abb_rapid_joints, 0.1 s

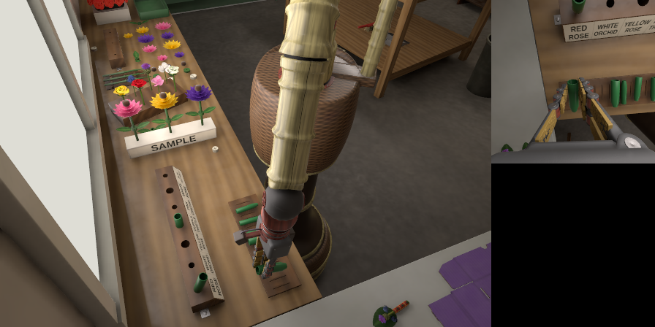R joints -5 41 21 94 -15 21 -106, 618 26 945, 6 -9 -99, -82 -57 0, 23. Torso joints 419. Base. Camera 1019 100 1772, -65 -20 -73, -30 95 0
MoveAbsJ [-4.9,41.1,21.0,94.3,-14.9,20.9,-106.1], vmax, fine, tool0;
g_MoveTo 22.8;
Set_torso [418.5];
Set_base [0.0,0.0,0.0];

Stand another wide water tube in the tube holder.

MoveAbsJ [-6.7,33.6,29.8,93.7,-47.0,21.8,-71.8], vmax, fine, tool0;
g_MoveTo 18.8;
